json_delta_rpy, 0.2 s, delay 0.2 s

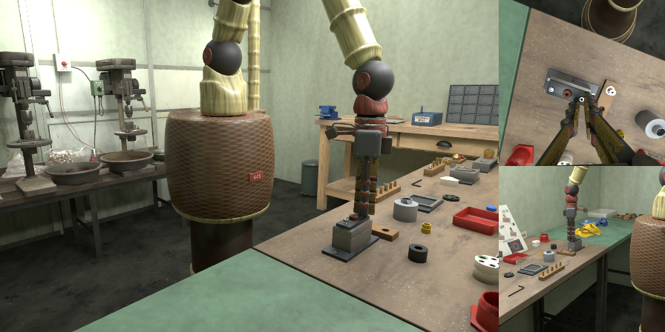R 596 -25 907, 1 0 -100, -44 90 -1, 8. Base. Camera 963 -682 1174, -74 63 -23, 65 76 -1

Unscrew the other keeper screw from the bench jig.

{"arm": {"position": {"x": -2.9, "y": 0.5, "z": 0.1}, "rotation": {"roll": -0.4, "pitch": 0.4, "yaw": 25.4}, "grip": 0.04}}
